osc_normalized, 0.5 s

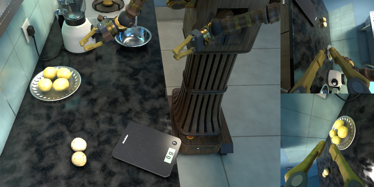R 275 -655 184, 28 -87 -41, -13 39 -91, 16. L 348 -270 185, 48 -83 -29, 14 -25 96, 16. Camera 1179 -449 825, -69 2 -72, 3 100 0

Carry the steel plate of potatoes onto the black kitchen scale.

[-0.003, 0.003, -0.166, 0.000, 0.000, 0.000, 0.69, -0.004, 0.003, -0.162, 0.000, 0.000, 0.000, 0.69]
